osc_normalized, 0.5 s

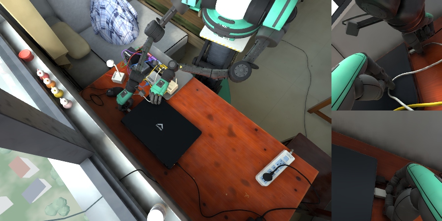R 699 -275 -5, 19 13 -97, 88 -47 11, 0, tips 13 40 105, 19 53 108, 6 45 63, -11 42 56, -22 41 51. L 587 -165 38, 45 -4 -89, -89 8 -45, 0, tips 13 -61 116, 21 -43 123, 3 -49 124, -13 -47 121, -28 -49 109. Base. Camera 910 151 878, -33 -24 -91, -52 85 -3

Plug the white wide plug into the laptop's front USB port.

[0.004, 0.020, -0.001, 0.012, -0.002, -0.028, 1.00, 0.000, 0.000, 0.000, 0.000, 0.000, 0.000, 0.000, 0.000, 0.000, 0.000, 0.000, 0.000, 0.000, 0.000, 0.000, 0.000, 0.000, 0.000, 0.000, 0.000, 0.000, 1.00, 0.000, 0.000, 0.000, 0.000, 0.000, 0.000, 0.000, 0.000, 0.000, 0.000, 0.000, 0.000, 0.000, 0.000, 0.000, 0.000, 0.000, -0.001]
